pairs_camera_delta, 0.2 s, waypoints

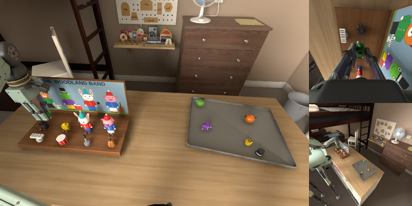R -445 41 597, 2 74 67, 4 -67 74, 24. Base. Head 5 42. Camera 1351, 0 -74 -67

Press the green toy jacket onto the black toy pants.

position x=-38 y=+17 z=+25 rotation rx=+0.0 ry=+0.8 rz=+2.1 grip=-10 | base forward=+0 left=+0 turn_left=+0.0 | head pan=+0.1 tilt=+0.0
